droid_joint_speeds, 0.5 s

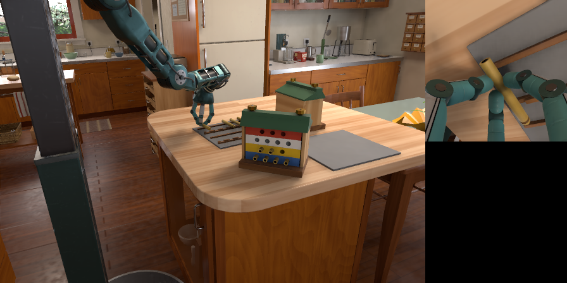R joints -24 33 59 45 -105 90, 439 252 954, -17 0 -99, 55 -83 -9, 12, tips 0 -13 150, 16 9 152, -10 6 149. Torso joints 834. Base. Camera -23 -971 1377, 36 86 -37, 92 -40 -3

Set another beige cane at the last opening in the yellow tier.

[0.09, -0.56, 1.10, -0.21, -0.28, -0.31, 1.00, 0.000, 0.004, -0.001, -0.005, -0.004, -0.003, 0.005, -0.002, -0.003, 0.000, 0.000, 0.000, 0.000]
